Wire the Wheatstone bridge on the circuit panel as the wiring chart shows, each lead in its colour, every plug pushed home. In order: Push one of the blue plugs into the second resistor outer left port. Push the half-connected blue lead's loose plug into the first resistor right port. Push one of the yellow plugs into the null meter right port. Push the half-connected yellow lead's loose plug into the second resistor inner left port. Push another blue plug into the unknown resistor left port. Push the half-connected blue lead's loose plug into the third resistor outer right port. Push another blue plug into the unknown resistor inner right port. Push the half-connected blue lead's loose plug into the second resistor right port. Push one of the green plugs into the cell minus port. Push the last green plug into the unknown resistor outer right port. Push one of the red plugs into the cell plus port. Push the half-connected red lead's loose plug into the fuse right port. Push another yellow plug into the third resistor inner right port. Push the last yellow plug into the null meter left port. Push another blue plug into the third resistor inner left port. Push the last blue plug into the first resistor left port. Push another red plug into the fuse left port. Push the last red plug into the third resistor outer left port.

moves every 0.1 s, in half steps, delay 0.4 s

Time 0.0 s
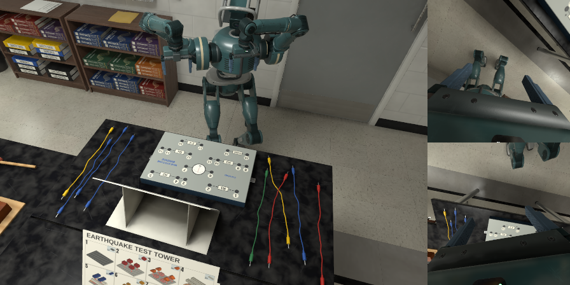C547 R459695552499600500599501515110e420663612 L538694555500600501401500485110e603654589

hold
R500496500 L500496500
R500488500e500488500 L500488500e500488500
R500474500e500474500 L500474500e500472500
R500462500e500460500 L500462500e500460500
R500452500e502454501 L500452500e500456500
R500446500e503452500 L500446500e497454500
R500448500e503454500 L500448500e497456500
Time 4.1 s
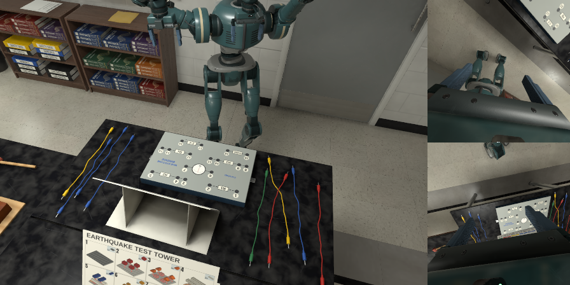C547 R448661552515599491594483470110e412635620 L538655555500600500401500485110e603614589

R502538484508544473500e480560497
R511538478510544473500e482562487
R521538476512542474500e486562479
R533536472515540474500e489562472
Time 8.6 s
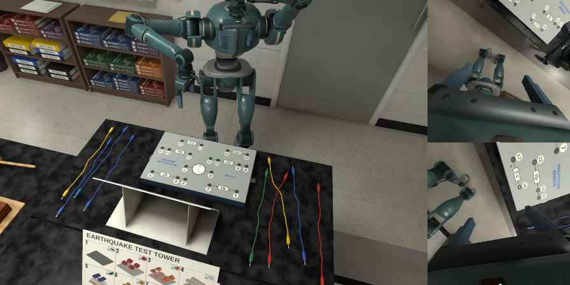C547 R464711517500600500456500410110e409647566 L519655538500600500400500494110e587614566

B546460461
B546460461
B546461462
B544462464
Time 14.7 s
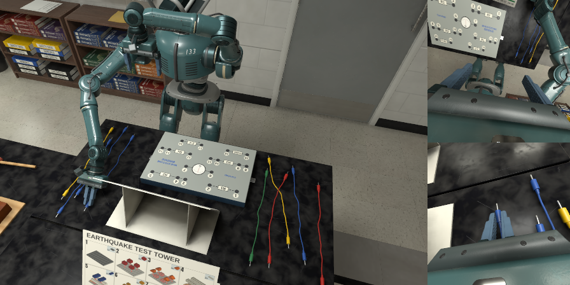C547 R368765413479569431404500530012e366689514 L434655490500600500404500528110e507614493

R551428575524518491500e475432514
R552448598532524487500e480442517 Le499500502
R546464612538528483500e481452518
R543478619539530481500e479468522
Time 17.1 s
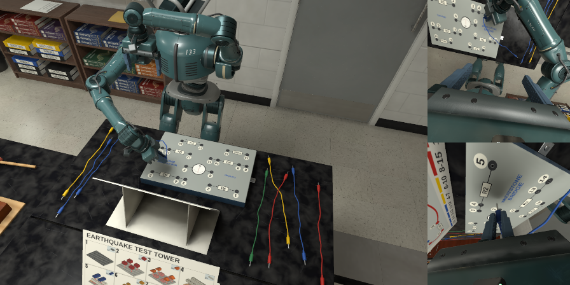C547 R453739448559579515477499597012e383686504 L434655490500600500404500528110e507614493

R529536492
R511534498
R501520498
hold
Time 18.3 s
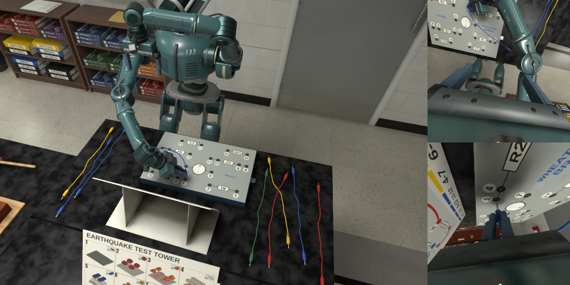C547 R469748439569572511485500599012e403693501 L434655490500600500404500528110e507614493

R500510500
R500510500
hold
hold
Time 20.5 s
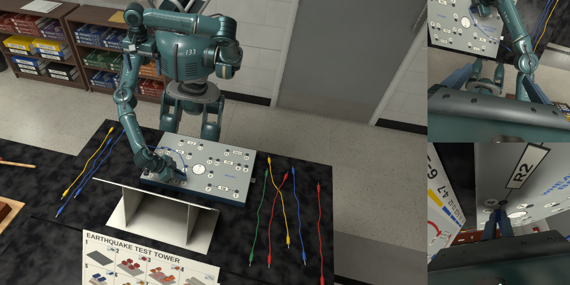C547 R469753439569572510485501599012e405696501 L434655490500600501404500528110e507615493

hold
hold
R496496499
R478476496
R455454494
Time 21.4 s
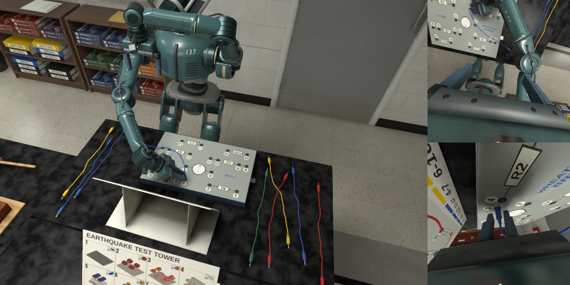C547 R464748438568572510485500599022e400694501 L435655490500600500404500528110e507614493

R392460532489460534500
R387474541487454538500 L500504500500500500460
R388484546484452538500 L497520500500498500460
R387484548481452536500 L493542500503494500460
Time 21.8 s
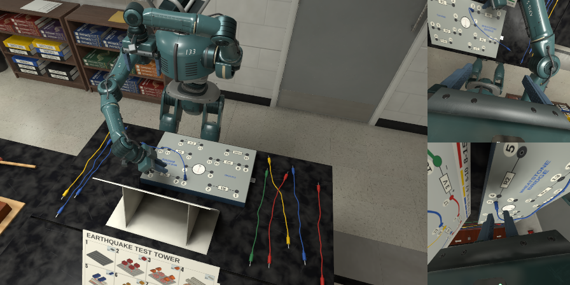C547 R444734439559579516473501596026e389683501 L434655490500600501404500528110e507614493

R388484546478454533500 L489570502510482497460
R387484545475454531500 L489594502518468496460e492528471
R388484546474454528500 L489608502522460497460e492534467
R388484546471454526500 L487612500523456500460e497542463
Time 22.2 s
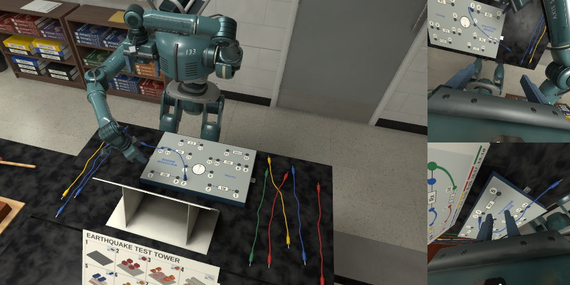C547 R421729448530593520443501582026e375673506 L434659490500600501404500526091e507616492

R390484548468454523500 L487614500523456502462e500548460
R391484546467456521500 L487614500525454504500e504550461
R400484540476468515500 L488612503524454505500
R415488537486480509500 L489612502522456507500
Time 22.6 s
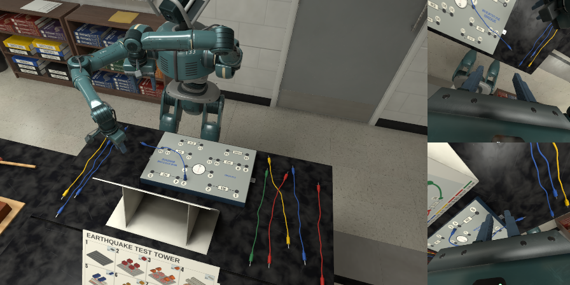C547 R398725458505600506419501559026e357666519 L431680490500599516400500500055e505623485

R449492522493490502500 L487612500523456510500
L487614500522454511500e514562468
R500500500 L489614502520454513500e516562472
R500500500502500501500 L490612500519456514500e518566473
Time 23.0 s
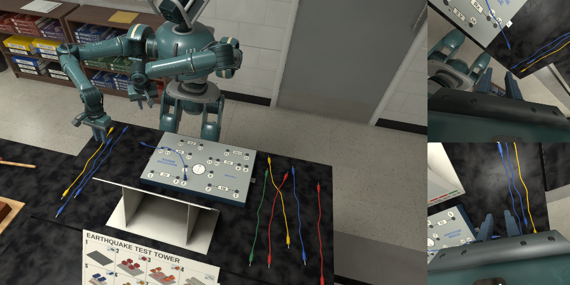C547 R377722467495599487408500538026e343664538 L428704491490595531405500468026e507634477

R500500500 L487612500518458516500e514572475
L486612502515462514500e504572481
L485600506508476509500e488564489
L484582508504490505500e476554495
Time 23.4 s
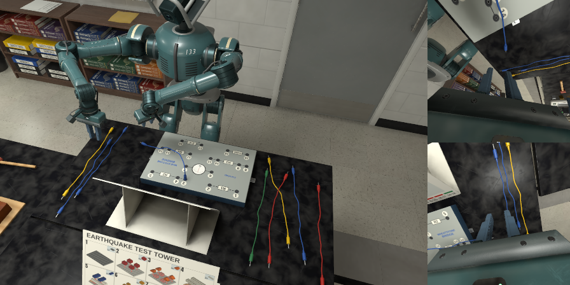C547 R375722468495599486407500536026e341664541 L426728491470587539421500439026e510648470

L490548507e484532498
hold
hold
hold
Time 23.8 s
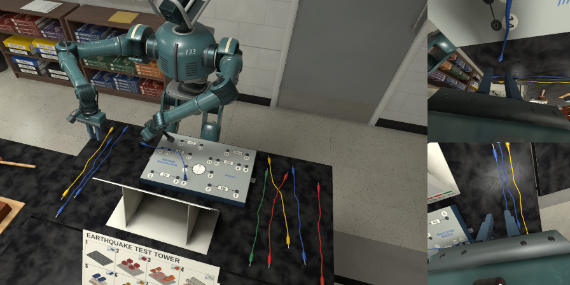C547 R375722468494599486407500536026e341664541 L423750492457582539434501425026e508662467

L484526511500498503500
L470550520504498505500
L469554525505498506500
L473544520504498505500
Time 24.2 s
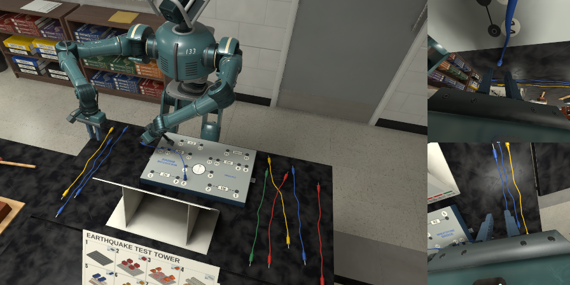C547 R375722468494599486407500536026e341664541 L422752493457582538434500425026e507664467

L482534514
L490526507
L498514503
L499506502
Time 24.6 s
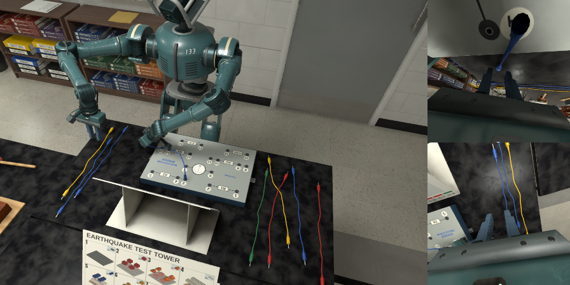C547 R375722468494599486407500536026e341664541 L417762497453579540435500424026e502674468

hold
hold
L500500500493500492500
L503502500486500485500
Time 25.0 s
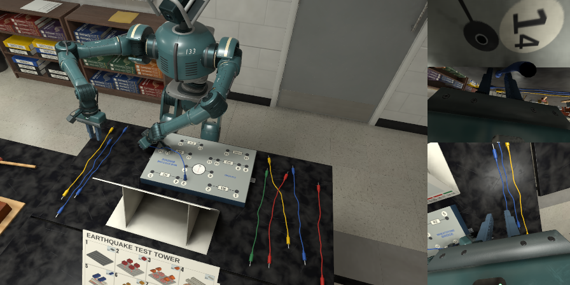C547 R375722468494599486407500536026e341664541 L415766498453579540435500424026e500677469

L501504498490498487500
L501506498
L501504498498500499500
hold
hold
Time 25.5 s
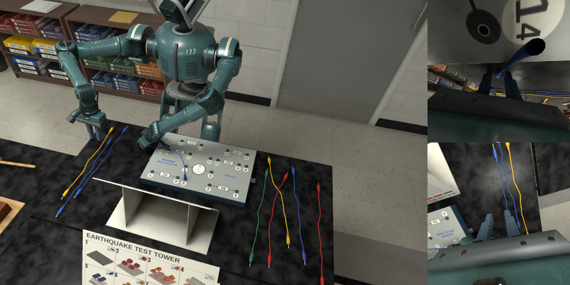C547 R375722468495599486407500536026e341664541 L415766498458584535435500424026e494670471

L501504498500500500473
hold
hold
hold
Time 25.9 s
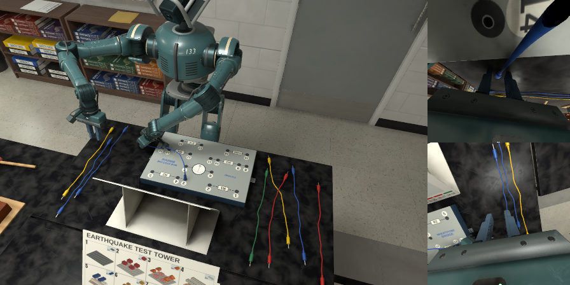C547 R375722468494599486407500536026e341664541 L415766498459585534435500424026e493670471

hold
hold
hold
hold
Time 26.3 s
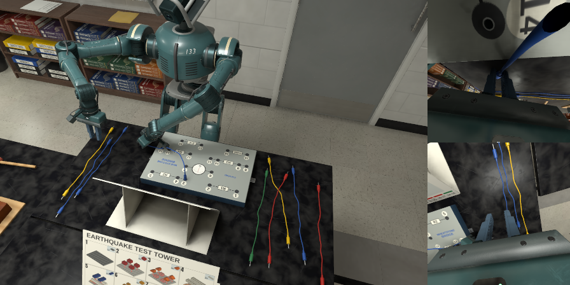C547 R375722468494599486407500536026e341664541 L415766498459584535435500424011e494670471

L502474497
L509444492498502499500
L522418481493512492500
L535410469486526485500
L549418457480538480500e517424510
L560434450472548477500e512430514
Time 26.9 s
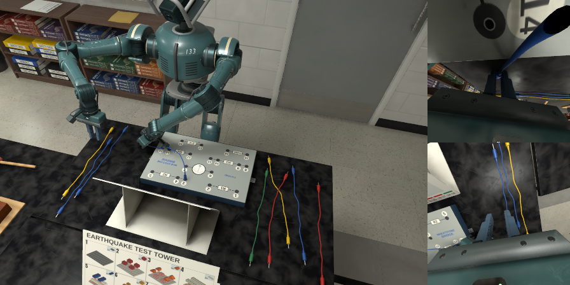C547 R375722468495599486407500536026e341664541 L416762498459585534436500424011e495666470

L569448444467552478500e511438516
L573460439466552479500e515444516
L576472435465552484500e521450516
L577478433464552485500e526450515
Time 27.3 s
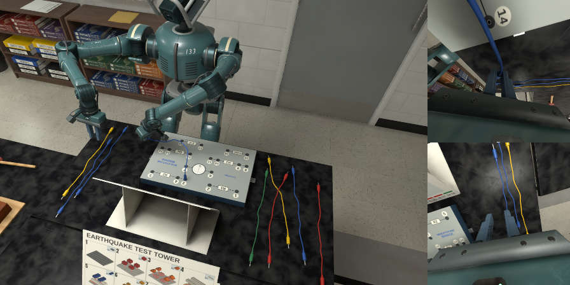C547 R375722468495599486407500536026e341664541 L424745490475592530421499438011e499650472

L578484436463552490500e541462508
L578488436462552494500e565484496
L579492434461552499500e590504487
L577494433460550503500e606520484
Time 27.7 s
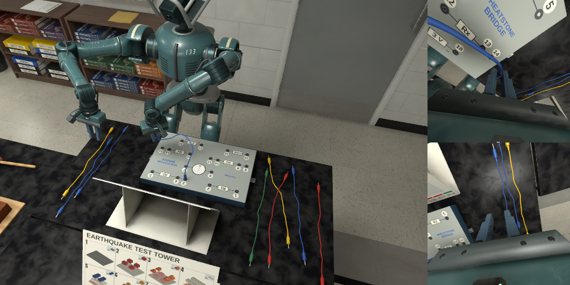C547 R375722468495599486407500536026e341664541 L439737478496599511404499472011e504639475

L577496433462552507500e627538487
L577498433463552510500e645556496
L575500433462552514500e658574513
L575502433464552518500e667584537
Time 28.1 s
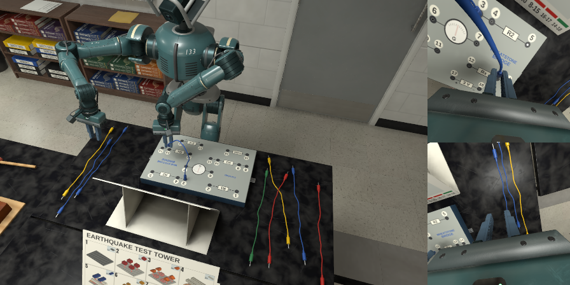C547 R375722468495599486407500536026e341664541 L456735464498599484401499510011e521638473

L575504433466550522500e663594562
L576508432468550523500e647592580
L575514436472544521500e610566580
L573522439478536519500e572534564
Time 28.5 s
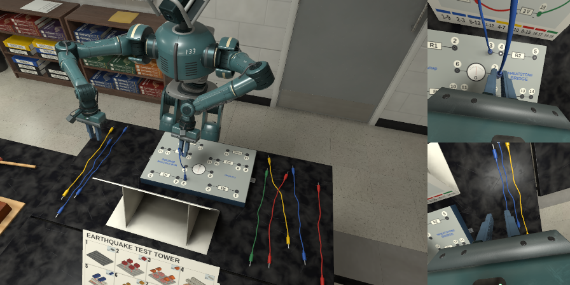C547 R375722468495599486407500536026e341664541 L472735450479590462411499546011e554653476

L557530450486522512500
L538540466492510507500
L519540482
L508534493
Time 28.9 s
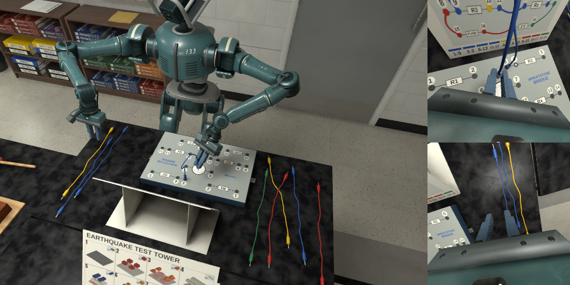C547 R375722468495599486407500536026e341664541 L488737437452576456432499573011e578667491

L501520498
hold
hold
hold
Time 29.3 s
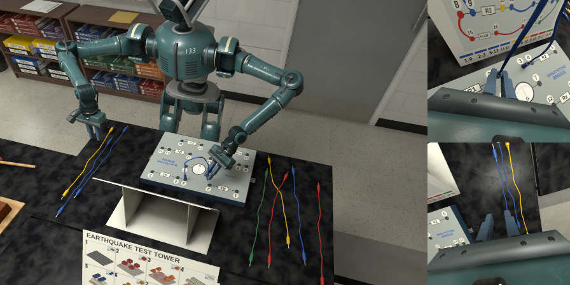C547 R375722468495599486407500536026e341663541 L495745430445572457438500578011e578669491

hold
L506508499
L510514500
L510510500
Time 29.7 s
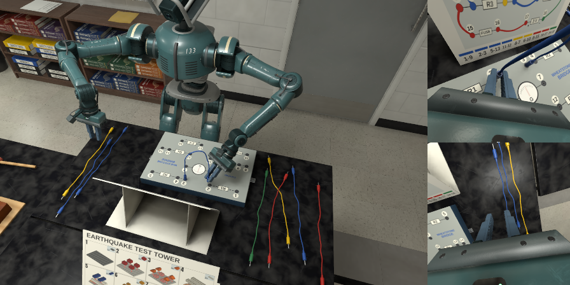C547 R375722468494599486407500536026e341663541 L495747431446572457438500578011e578669491

L504504501
L500504500
L499508502
L500510500
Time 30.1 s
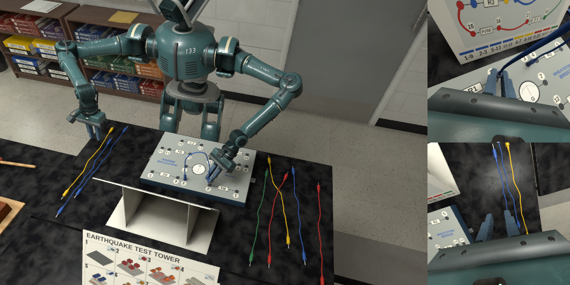C547 R375722468494599486407500536026e341663541 L496749431446572457438500578011e578670491

L500510500
hold
hold
hold
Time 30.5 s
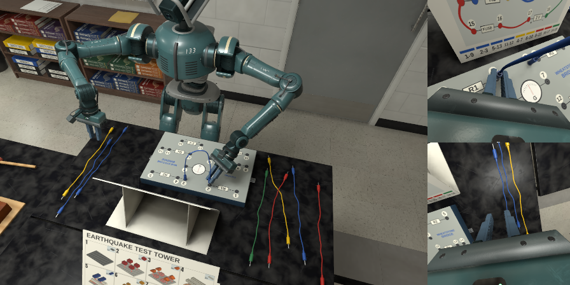C547 R375722468494599486407500536026e341663541 L497750431446572457438500578011e578671491

hold
L500504500
L500508500
L500512500
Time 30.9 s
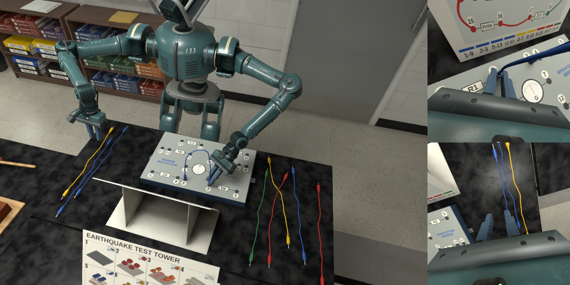C547 R375722468494599486407500536026e341663541 L497751431446572457438500578011e578671491

L500512500
L500512500
hold
hold
hold
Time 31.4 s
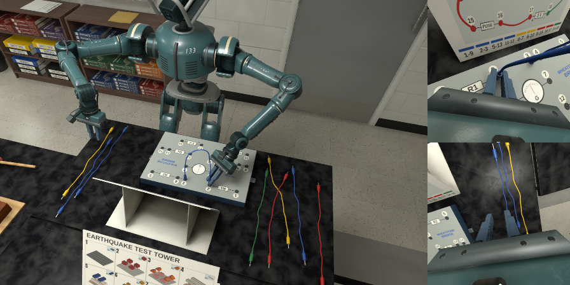C547 R375722468494599486407500536026e341663541 L497752431446572457438500578011e578672491

hold
L500510500
L500516500
L500520500
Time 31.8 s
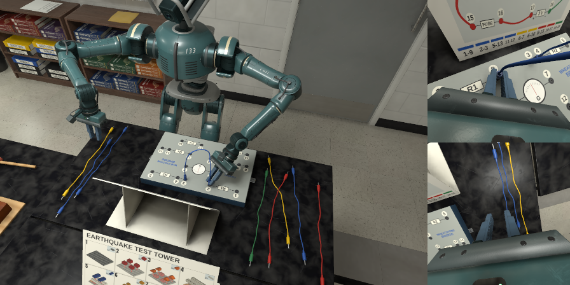C547 R375722468494599486407500536026e341663541 L497753431446572457438500578011e578672490

L500522500
L500524500
L500524500
hold
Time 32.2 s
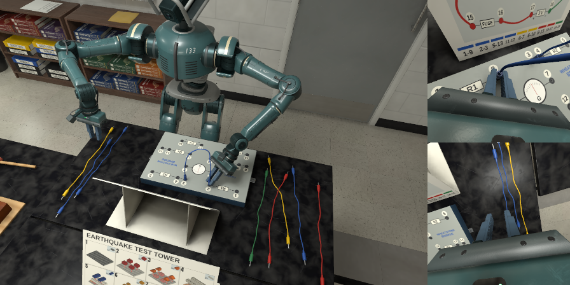C547 R375721468494599486407500536026e341663541 L497753431445571456438500578011e578673490

hold
hold
L500508500
L500500500
